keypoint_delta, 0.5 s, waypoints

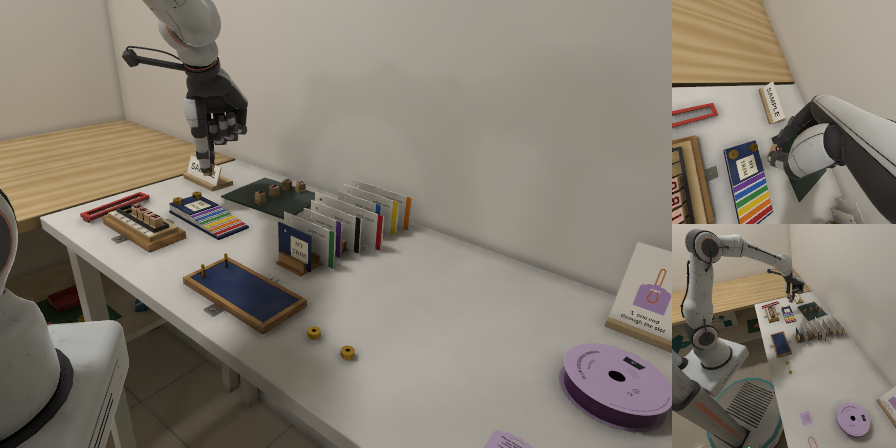R -247 341 962, 7 98 -17, 0 17 99, 0, tips 31 49 176, 30 82 180, 8 57 91, -14 53 84, -30 53 77. Base. Camera 444, 2 44 90, 100 -4 0

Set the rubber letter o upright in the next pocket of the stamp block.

R391503415535497511561489513t500504499i500495499m500500500r500500499l501500500 B500500500
